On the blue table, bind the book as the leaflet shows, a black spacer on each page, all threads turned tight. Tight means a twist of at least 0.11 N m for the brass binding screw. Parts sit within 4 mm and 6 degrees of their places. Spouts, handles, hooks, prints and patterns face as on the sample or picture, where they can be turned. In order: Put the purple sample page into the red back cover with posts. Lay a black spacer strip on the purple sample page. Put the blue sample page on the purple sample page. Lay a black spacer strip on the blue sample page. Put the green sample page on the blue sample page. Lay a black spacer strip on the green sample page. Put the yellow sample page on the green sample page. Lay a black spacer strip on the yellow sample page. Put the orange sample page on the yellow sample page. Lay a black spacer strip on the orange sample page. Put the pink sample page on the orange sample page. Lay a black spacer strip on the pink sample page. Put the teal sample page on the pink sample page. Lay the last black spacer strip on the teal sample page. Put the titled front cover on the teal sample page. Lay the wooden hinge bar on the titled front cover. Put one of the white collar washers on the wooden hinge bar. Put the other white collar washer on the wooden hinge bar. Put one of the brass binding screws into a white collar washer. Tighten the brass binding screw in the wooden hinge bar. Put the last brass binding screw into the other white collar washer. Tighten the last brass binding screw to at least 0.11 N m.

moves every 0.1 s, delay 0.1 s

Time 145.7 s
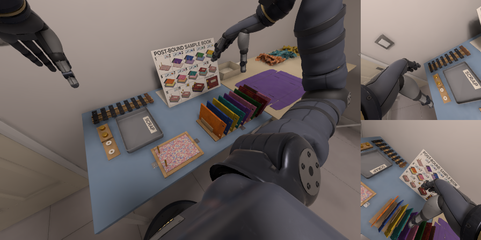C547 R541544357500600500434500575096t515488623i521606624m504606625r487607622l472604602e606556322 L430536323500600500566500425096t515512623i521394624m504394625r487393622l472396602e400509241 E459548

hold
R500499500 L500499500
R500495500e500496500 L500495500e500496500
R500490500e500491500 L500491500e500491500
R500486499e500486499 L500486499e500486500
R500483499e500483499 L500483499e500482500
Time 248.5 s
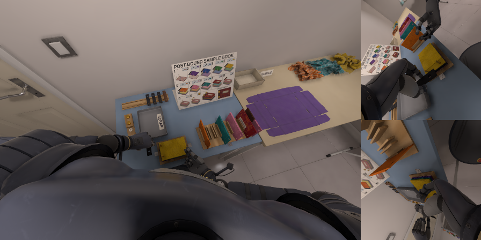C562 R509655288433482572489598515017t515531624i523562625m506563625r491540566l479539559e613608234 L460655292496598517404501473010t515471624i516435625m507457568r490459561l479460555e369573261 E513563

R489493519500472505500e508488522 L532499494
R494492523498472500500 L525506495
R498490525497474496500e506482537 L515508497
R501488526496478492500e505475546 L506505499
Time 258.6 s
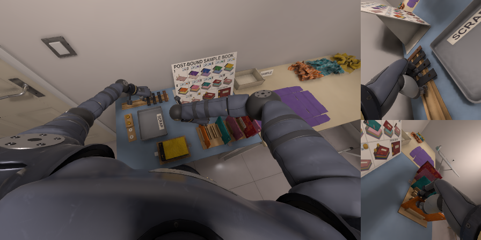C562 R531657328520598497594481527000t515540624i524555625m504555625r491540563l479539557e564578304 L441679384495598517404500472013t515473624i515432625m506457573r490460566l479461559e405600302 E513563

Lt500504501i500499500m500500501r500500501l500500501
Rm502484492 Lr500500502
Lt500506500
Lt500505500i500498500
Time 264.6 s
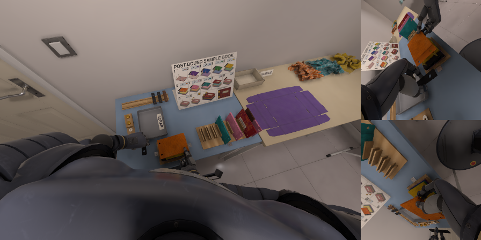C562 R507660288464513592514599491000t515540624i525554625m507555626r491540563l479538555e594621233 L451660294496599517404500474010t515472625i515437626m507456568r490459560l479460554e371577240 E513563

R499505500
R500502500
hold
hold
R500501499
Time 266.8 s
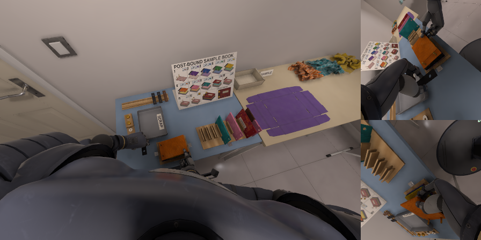C562 R507666288466518592521597489001t515539624i525555625m508555626r491540563l479538555e591623233 L451660294496599517404500474010t515472625i515437626m507456568r490459560l479460554e371577240 E513563

R500500500t500498500i500503500m500503500
Rt500497500i500504500m500504500
Rt500495500i500506500m500505500r500500502l500500501
Ri499504500l500500502
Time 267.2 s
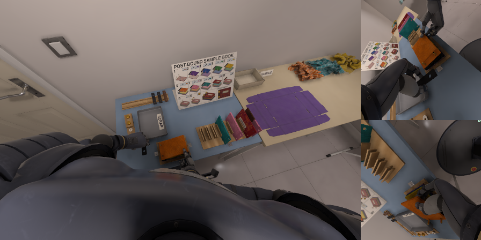C562 R507666288466518592521597489008t515536624i525558625m507559626r491540563l479538555e591623233 L451660294496599517404500474010t515472625i515437626m507456568r490459560l479460554e371577240 E513563

Rm499503500l500501504
Rr499500502
R502501500t500499500m499503500
R509501500l500500501
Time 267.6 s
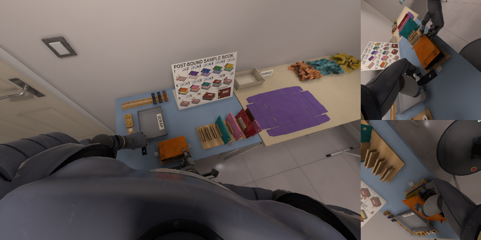C562 R507666288466518592521597489014t515532624i524562625m506560625r490540565l479539558e591623233 L451660294496599517404500474010t515472625i515437626m507456568r490459560l479460554e371577240 E513563

R518501499m500504501l500500501e517492500
R523500499
R523499498
R520495496m500499500
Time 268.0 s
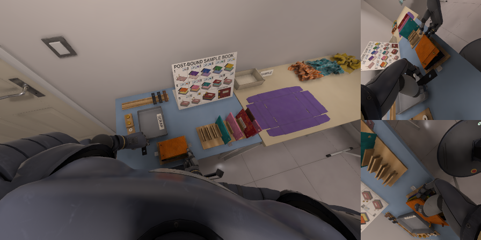C562 R513666287466518592522597489017t515531624i524562625m506564625r490540566l479539559e597620233 L451660294496599517404500474010t515472625i515437626m507456568r490459560l479460554e371577240 E513563

R516489494
R510485493502498502500
R506485495505495504500
R503489499508490507500
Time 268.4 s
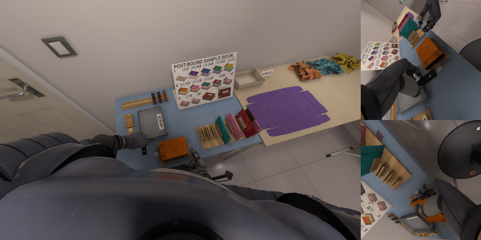C562 R520662285465517592520597490016t515531624i524562626m506563625r490540566l479539559e604615230 L451660294496599517404500474010t515472625i515437626m507456568r490459560l479460554e371577240 E513563

R502494503511485510500e526479503 L502499499
R504498507511481512500 L510493498
R506500512509478512500 L520488497
R510498520507475511500 L529487495500501500500
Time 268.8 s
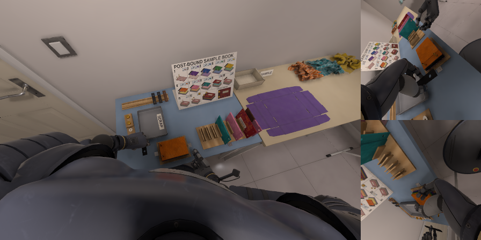C562 R520659286446498584507600507016t515531624i524562625m506563625r490540566l479539559e614607231 L452658293496599517404500474010t515472625i515437626m507456568r490459560l479460554e372579239 E513563

R515496529505474508500 L534489494
R521491539502474503500 L535492494
R523485546500475498500 L534496494
R521481545499480495500 L526501495
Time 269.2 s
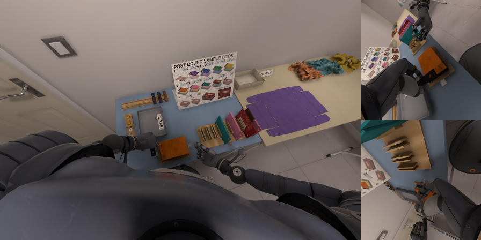C562 R525656297420485559492599513016t515531624i524562626m506563625r490540566l479539559e623596235 L466654291496598517403500474010t515472625i515437626m507456568r490459560l479460554e380592235 E513563

R518480539498485493500e511470535 L518506497
R516478537498486491500e508470533 L512508498
R517474540498486486500e506468533
R519470541498486482500 L501501499
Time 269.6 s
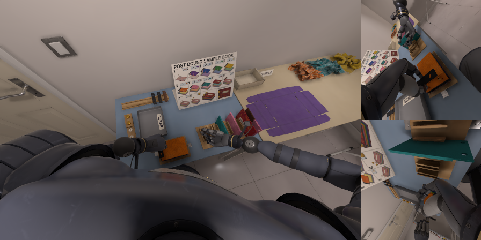C562 R533648313407495536499600510016t515531624i524562626m506563625r490540566l479539559e628583248 L475656289496598517403500474010t515472625i515437626m507456568r490459561l479460554e388602232 E513563

R521470538498487478500
R521474532498489475500
R521479526499491474500
R521485520499492474500 L500500500501501500500
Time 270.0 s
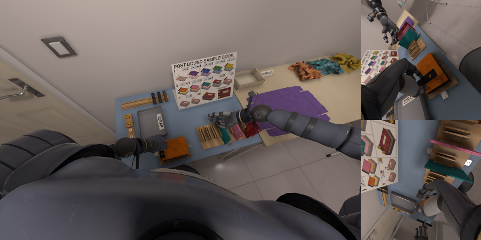C562 R542637329405526518528596509016t515531624i524562626m506563625r490540566l479539559e629568262 L475656289496599517403500474010t515472625i515437626m507456568r490459561l479460554e389602232 E513563

R521489516499493474500
R521494513499493473500e489475525 L500500500500500500500
R522498510499494473500
R522500508499495473500
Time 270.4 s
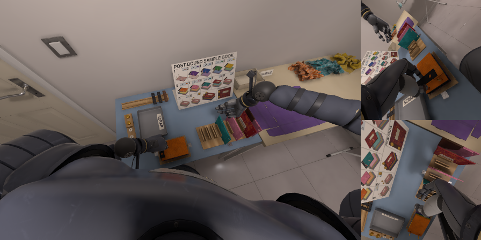C562 R552633336421561508561578513016t515531624i524562626m506563625r490540566l479539559e625557273 L475656289496598517403500475010t515472625i515437626m507456568r490459561l479460554e388602232 E513563

R522502507499495473500
R522504505499495473500
R522507504499496473500
R520508503498496473500e477491525
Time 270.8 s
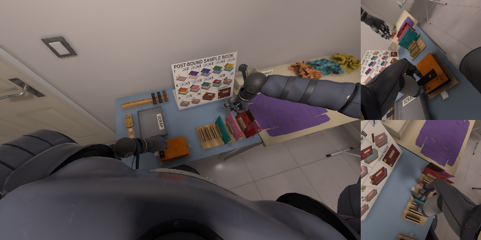C562 R563635339451587503586548518016t515531624i524562626m506563625r490540566l479539559e619551282 L475656290496598517403500475010t515472625i515437626m507456568r490459561l479460554e389602232 E513563

R517510503498496473500
R515512502498496473500
R511516500497496473500
R508519500497496476500
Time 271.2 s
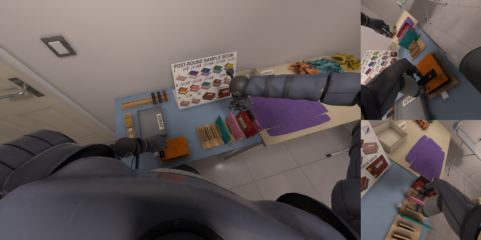C562 R573638340489599499597511522016t515531624i524562626m506563625r490540566l479539559e609549292 L475655289496598517403500475010t515472625i515437626m507456568r490459561l479460554e389602232 E513563

R504519500498497481500e473522516
R501515500499498487500e483522508
R499509499
hold
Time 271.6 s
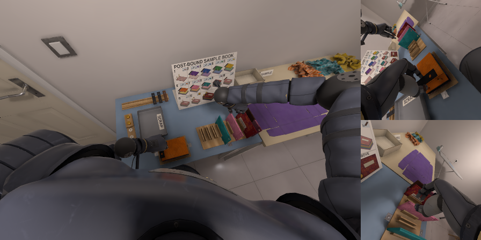C562 R576646340518598496595484527016t515531624i524562625m506563625r490540566l479539559e598557299 L475656289496598517403500475010t515472625i515437626m507456568r490459561l479460554e389602232 E513563

R500500499
hold
hold
R501507500 L497507499501500496500
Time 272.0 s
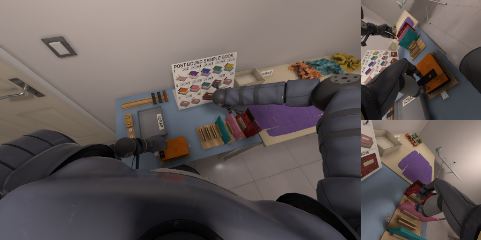C562 R576647340519598496595483527016t515531624i524562626m506563625r490540566l479539559e597558299 L475656289496598517403500475010t515472625i515437626m507456568r490459561l479460554e389602232 E513563

R501513500 L494513498502500492500
R501516499 L494517498503500490500
R500516500 L495517499503500489500
R500516500 L497514499502500490500
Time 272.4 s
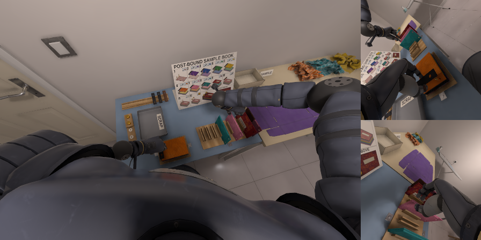C562 R576651340518598496595483527016t515531624i524562626m506563625r490540566l479539559e596561299 L474661289505598520404510475010t515472625i515437626m507456568r490459561l479460554e384597232 E513563

R500514500 L498511500502500493500
R500509500 L499508500
L500506500501500499500
L501503500500500499500
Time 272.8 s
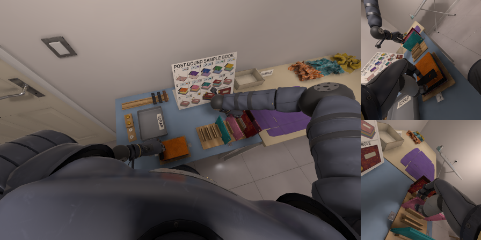C562 R577657340519598496595483527016t515531624i524562625m506563625r490540566l479539559e595565299 L473666289515596522405521476010t515472625i515437626m507456568r490459561l479460554e381593235 E513563

L501502500
L501501500
L502501500
L501501500500500502500
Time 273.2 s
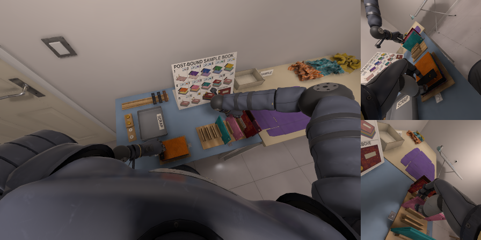C562 R576657340518598496595483527016t515531624i524562625m506563625r490540566l479539559e595565299 L474667289516596522405522476010t515472625i515437626m507456568r490459561l479460554e381594236 E513563

L500503500499500503500
L500509500500500501500
L499514500501500498500
L499511500t500493498i501505499
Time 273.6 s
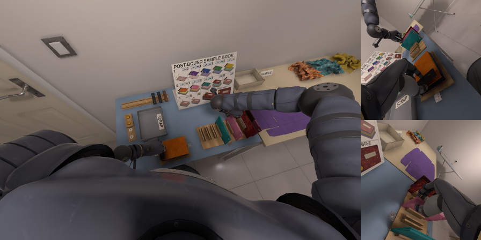C562 R576657340518598496595483527016t515531624i524562626m506563625r490540566l479539559e595565299 L474669289514597522405519475010t516472625i515437626m507456568r490459561l479460554e382595235 E513563

L499504500500500499500
hold
hold
Lt499496499i500505499
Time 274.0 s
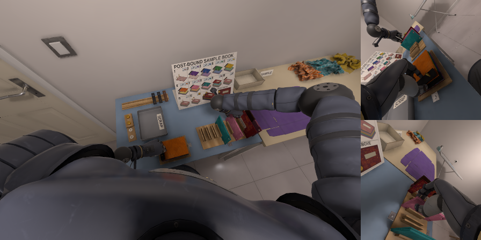C562 R577657341518598496595483527016t515531624i524562626m506563625r490540566l479539559e595565299 L474671289516596523406522476010t515471625i515436626m507456568r490459561l479460554e382595237 E513563

Lt500499500i500502500
Lt500501500i500499500
Lt500502500i500498500
Lt500503500i500496500
Lt500504500i500495500
Lt500505500i500492500m500500502r500500502l500500502
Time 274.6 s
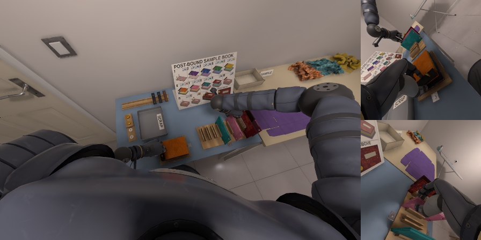C562 R576657340518598496595483527016t515531624i524562625m506563625r490540566l479539559e595565299 L474671289516596523406522476013t515473625i515435626m507456568r490459561l479460554e382595237 E513563

Lt500503500i500492500m500501504r500501503l500501504
Lr500501503
Lm499500504r500501503l501501503
L501498500r500500502
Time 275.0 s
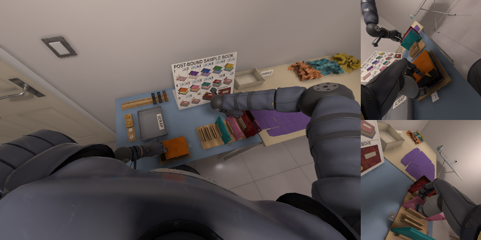C562 R576657340518598496595483527016t515531624i524562625m506563625r490540566l479539559e595565299 L474671289516596523405522476021t515478625i515426626m507457571r490460563l478461558e382595237 E513563

L500488500i500502500m500500502r500500502
L500477502i500503500
L499477511500499502500e498497499
L498482523499498503500e502505507
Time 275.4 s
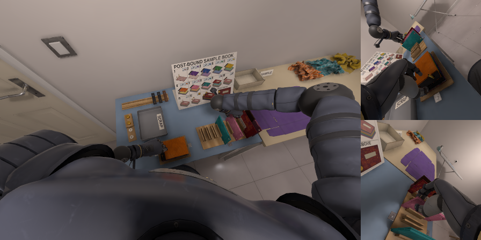C562 R576657340518598496595483527016t515531624i524562625m506563625r490540566l479539559e595565299 L474667289516596523405521476021t515478625i515427626m506457574r490460566l479461559e381594236 E513563

L496491538497496507500e509517515
L495498548496495511500e516527524
L494501553496495511500e518527532
L493502553497495509500e516521538
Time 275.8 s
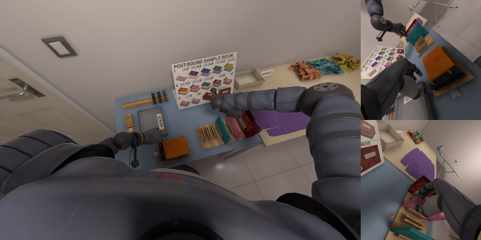C562 R576657341518598496595483527016t515531624i524562626m506563625r490540566l479539559e595565299 L472662304505598520405511470021t515478625i515428626m506457574r490460566l479461559e384600242 E513563

L492503553498496508500e514515540
L491504552498497507500e513512540
L490504552498498505500e513509538
L489505553499499504500
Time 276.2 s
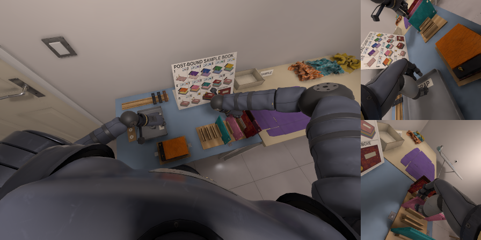C562 R576657340518598496595483527016t515531624i524562626m506563625r490540566l479539559e595565299 L468664327492599515407498464021t515478625i515428626m506457574r490460566l479461559e391608259 E513563

L489505552500500503500
L489504552500500502500
L488505551500500502500
L487505551
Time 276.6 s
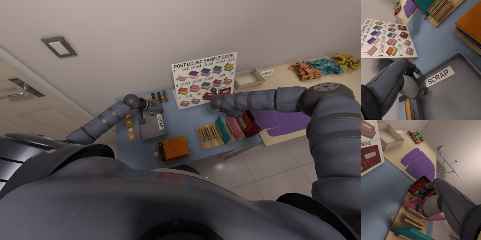C562 R576657340518598496595483527016t515531624i524562626m506563625r490540566l479539559e595565299 L462665349487598513407493464021t515478625i515428626m506457574r490460566l479461559e396609275 E513563

L486505551500501500500
L485505550500503499500
L484507549501504497500
L484508545502505495500
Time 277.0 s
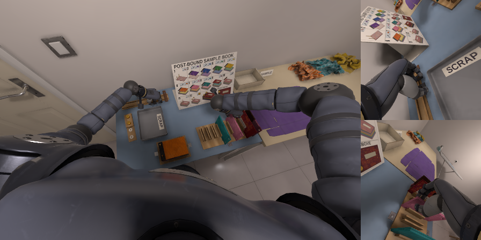C562 R576657340518598496595483527016t515531624i524562625m506563625r490540566l479539559e595565299 L456668374488598513406493467021t515478625i515428626m506457574r490460566l479461559e406607293 E513563

L486509534502505495500
L490510522502504496500
L495507511
hold
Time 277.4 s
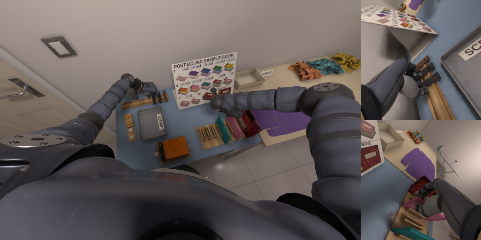C562 R576657340518598496595483527016t515531624i524562626m506563625r490540566l479539559e595565299 L451672386495599516404500472021t515478625i515428626m506457574r490460566l479461559e413606301 E513563

hold
hold
hold
hold
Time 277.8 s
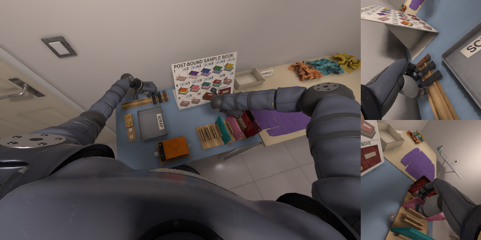C562 R576657340518598496595483527016t515531624i524562625m506563625r490540566l479539559e595565299 L451672388495599516404500473021t515478625i515428626m506457574r490460566l479461559e414606302 E513563

Rt500505500i500495500m500495500 L500504498t500496499i500504499
L500508497t500493499i500507499m500500497r500499498l500499498
Ri500494500m500495500 L500511498t500498500i500502500m499500500r500499500l500499500
Rt500504500i500494500m500495500 L500511499t500496499i500504499m500500499r500500498l500500499
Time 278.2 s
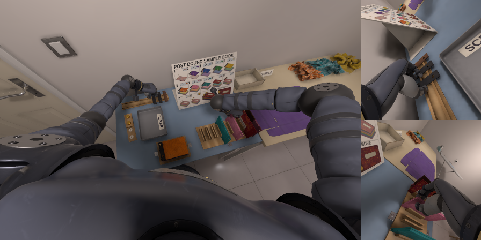C562 R576657340518598496595483527008t515535624i524558626m506558626r490540566l479539559e595565299 L451675387495599516404500473014t515473624i515433625m506457572r490460565l479460558e414606301 E513563

Rt500504500i500494500m500495500 L501510500t500502500i500499500m500500502r500500501l500501501
Rt500504500i500499499m500494499 L501509500
Rt500506498i499495498m500497498 L500505500
Rt502519492i497490496m500492495r500501498l500501498
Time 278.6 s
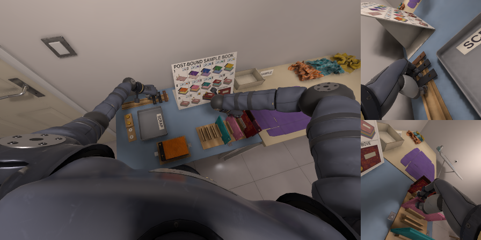C562 R576657340518598496595483527003t515537625i524555626m506555626r490540566l479539559e595565299 L451679387495599516404500472015t515475624i515432625m506457574r490460566l478461559e416607302 E513563

Rt503529486i496484494m499487492r500500497l501500497
Rt504530485i496483493m499485492l501501497 Li499499500
Rr500500498l502499497
Ri496484492 Li499499501
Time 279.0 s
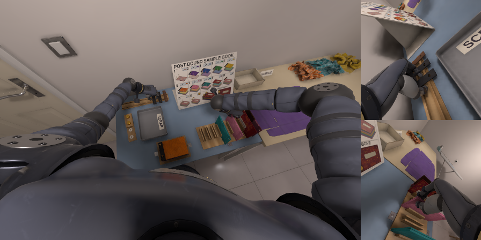C562 R577657340519598496595483527000t516539624i525554626m509554625r490540563l479539556e595565299 L451679387495599516404500472016t515475624i515431625m506457574r490459566l478461559e416607302 E513563

Rm496486491
Ri494484492 Lt501497500i501503500
L500501500t500500501i501500500
Lt500501500
hold
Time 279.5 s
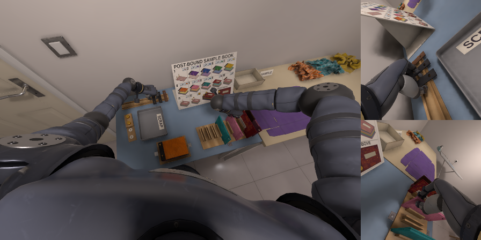C562 R576657340518598496595483527000t516539624i522554625m509554625r490540562l480538555e595565299 L451679387495599516404500472014t515474624i515432626m506457574r490459566l478461559e416607302 E513563

hold
Li499500499
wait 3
R500486499e503488501 Lt500497501i500502501
R500471500e506479501 Lt500496501i500503501
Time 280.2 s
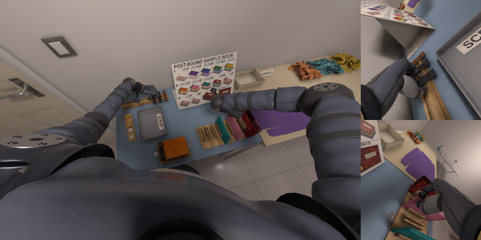C562 R576657340518598496595483527000t515539624i521554625m509554625r490540562l480538555e595565299 L451679387495599516404500472016t515475624i515432625m506457574r490459566l478461559e416607302 E513563

R500457501e510473499 Lt500495500i500504500
R500451500e512469497 Lt500493500i500506500
R501450500500501503500e516469493 Lt501494500i501506500
R502454500500501506500e519471489 Lt501497499i500502499
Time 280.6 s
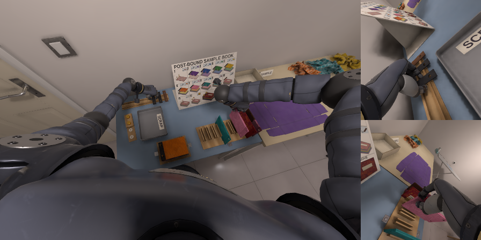C562 R576638340518598497595484527000t515539624i521554625m509554624r490540562l480538555e599554298 L451679387495599516404500472011t514472625i515435626m506457574r490459566l478461559e417607302 E513563

R505467499500502514500e527479480 Lt501493498i501505498m500500498r500500499l501499499e501502498
R506481498500504522500e535489472 L501500500i501506498m500500497r500500497l501500497
R507490496501504526500e537497466 L501489497t501492498m500500497l501500497
R506492496502503527500e536498463 L502478493501500500500t501493498m500500497r500500497
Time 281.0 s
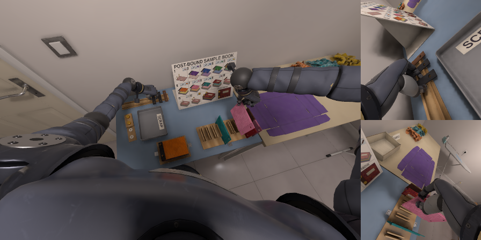C562 R577626340494600497597507523000t515539624i521554625m509554624r490540562l480538555e611545290 L451678386495599516404500473010t514471625i515436625m506457572r490459564l479461558e417607302 E513563

R503494494502503527500 L502476477i501507498m500500497r500500497l500499498
R500494492503503527500 L503479461500499499500t500495499i500505499m500500497
R498496490503502527500 L503486451498498497500t501495499r500499498
R497496491504502526500 L504490449497496495500
